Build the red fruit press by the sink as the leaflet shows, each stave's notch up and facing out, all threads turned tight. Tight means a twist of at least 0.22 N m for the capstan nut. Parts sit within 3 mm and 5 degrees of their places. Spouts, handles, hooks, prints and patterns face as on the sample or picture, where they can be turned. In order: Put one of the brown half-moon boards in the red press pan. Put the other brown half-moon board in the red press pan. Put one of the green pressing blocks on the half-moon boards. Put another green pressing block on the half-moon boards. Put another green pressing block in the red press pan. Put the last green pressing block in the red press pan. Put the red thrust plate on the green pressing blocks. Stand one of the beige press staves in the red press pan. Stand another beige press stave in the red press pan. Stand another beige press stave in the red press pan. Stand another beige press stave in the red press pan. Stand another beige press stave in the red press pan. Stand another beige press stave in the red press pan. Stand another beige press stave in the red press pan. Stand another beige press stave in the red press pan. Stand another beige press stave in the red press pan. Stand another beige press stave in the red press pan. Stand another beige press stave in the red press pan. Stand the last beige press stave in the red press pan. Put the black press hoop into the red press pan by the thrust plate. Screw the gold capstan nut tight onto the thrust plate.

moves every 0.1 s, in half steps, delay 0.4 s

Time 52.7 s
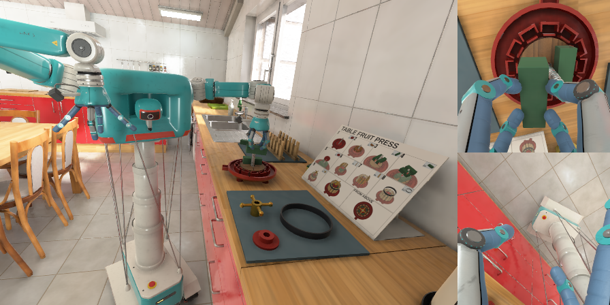C519 R408539400501600500466500594062t500462623i595500610m500538623r405500610e337480388 L533561470500600510428493569038t500526623i526500622m500474622r473500622e537505537

L498522501i477502490m501522490r521502491
Li477502490m501522490r521502491
Li477502490m501522490r521502491
L499496503i477502490m501522490r521502491
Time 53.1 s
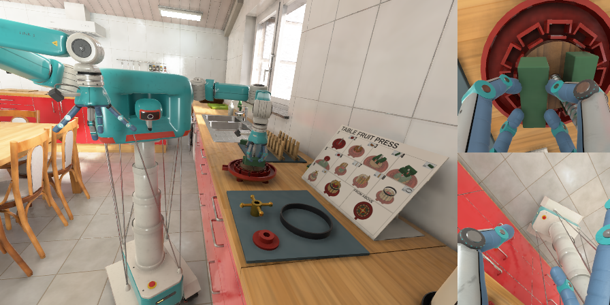C519 R408539400501600500466500594062t500462623i595500610m500538623r405500610e337480388 L532574470500600510428493569038t500526623i526500622m500474622r473500622e537510537

Li477502490m501522491r521502491
Li477502490m501522491r521502491
Li477502490m501522490r521502491
L499496503i477503490m501522490r521503491
Li477503490m501522490r521503491
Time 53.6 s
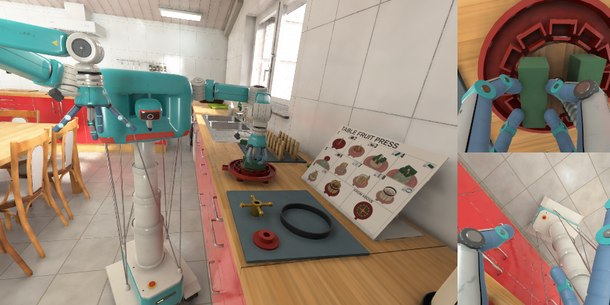C519 R408539400501600500466500594062t500462623i595500610m500538623r405500610e337480388 L532576470500600510428493569038t500526623i526500622m500474622r473500622e537512537

Li477503490m501522490r521503491
Li477503490m501522490r521503491
Li477503490m501522490r521503491
L497498503499500496500i477503490m501522490r521503491
L496498508495502493500i477503490m501522490r521503491
L494496513494502489500i477503490m501522490r521503491
L495496515494502489500i477503490m501522490r521503491
L495496515492502490500i477503490m501522490r521503491
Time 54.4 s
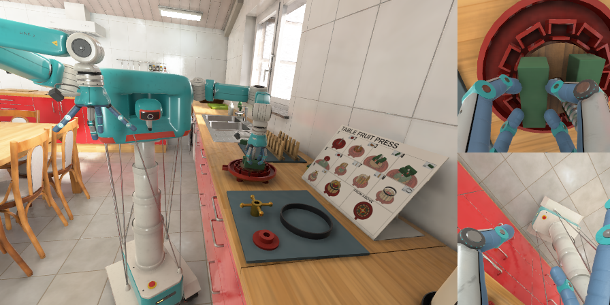C519 R408539400501600500466500594062t500462623i595500610m500538623r405500610e337480388 L532576470500600510428493569038t500526623i526500623m500474623r473500622e537512537

L496498512492502490500i477503490m501522490r521503490
L496502508i477503490m501522490r521503490
L497506503i477503490m501522490r521503491
L498508501i477503490m501522490r521503491
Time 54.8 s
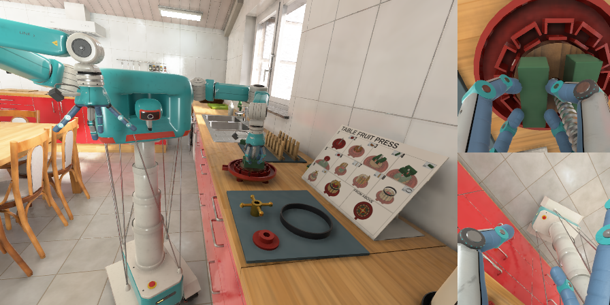C519 R408539400501600500466500594062t500462623i595500610m500538623r405500610e337480388 L532576472506600506429500570038t500526623i526500623m500474623r473500622e537511540

L500506500i477504490m502522490r521504491
Li478504490m502522490r521504490
L499502503i478504490m502522490r521504490
Li478504490m502522490r521504490
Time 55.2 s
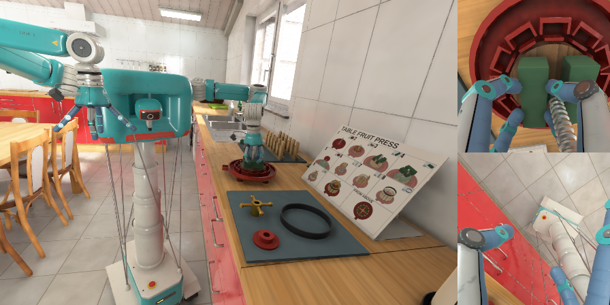C519 R408539400501600500466500594062t500462623i595500610m500538623r405500610e337480388 L531577474511599502430506571038t500526623i526500623m500474623r473500622e537511543

Lt500485493i480502491m501520491r519502491
Lt500493498i490502497m501509497r509502497
L499500503t500501500i501500500m500499500r499500500
Lt500502500i502500500m500498500r498500500
Lt500503500i503500500m500497500r497500500
L498498501t500503500i503500500m500496500r496500500
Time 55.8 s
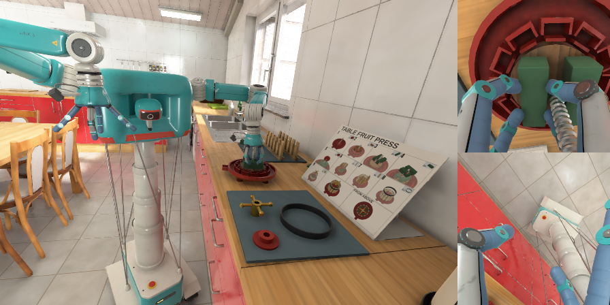C519 R408539400501600500466500594062t500462623i595500610m500538623r405500610e337480388 L531578473510599502430506571038t500526623i526500622m500474623r473500622e537511543

L498496501t500507500i507500500m500491500r491500501
L501480502t500507500i507500500m500491500r491500501
L501458502t500504500i505500500m500494500r495500501
L498448501
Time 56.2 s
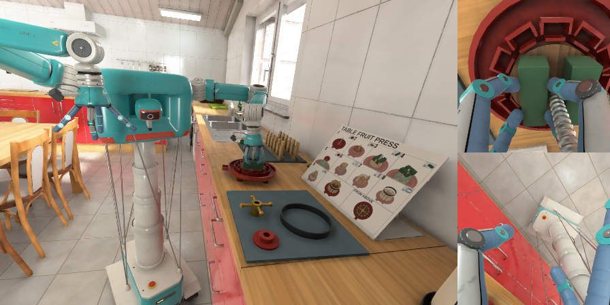C519 R408539400501600500466500594062t500462623i595500610m500538623r405500610e337480388 L531578473511599502430506571043t500529623i529500623m500473623r472500622e537511543

L498448501
L498464501
hold
hold
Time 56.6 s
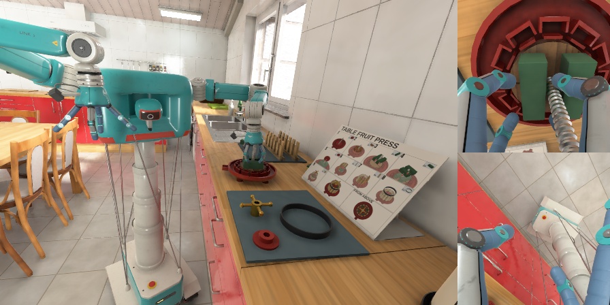C519 R408539400501600500466500594062t500462623i595500610m500538623r405500610e337480388 L532574474510599503429506571058t500536623i535500623m500464623r464500623e537509543

hold
L498474501t500506500i506500500m500494500r494500500
L499448503500498500500t500507500i507500500m500493500r493500500
L499434515500490500500r494500500
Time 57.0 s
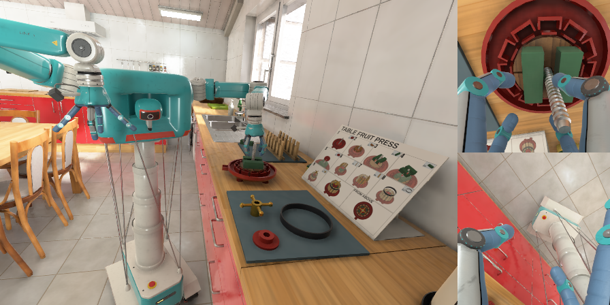C519 R408539400501600500466500594062t500462623i595500610m500538623r405500610e337480388 L531567473511599502430506571059t500536623i536500623m500464623r464500623e537506544

L500438534500480500500
L502460568498464501500
L503490599499448503500
L505510622499434503500
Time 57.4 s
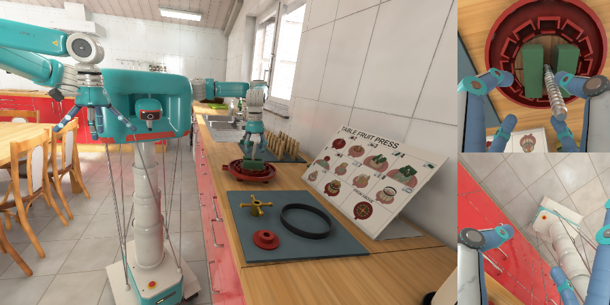C519 R408539400501600500466500594062t500462623i595500610m500538623r405500610e337480388 L531562473511599503429506570066t500540623i540500623m500460623r460500623e537504544

L505516628499426503500
L504518631498420501500
L502518632498416501500
L502518633496412501500
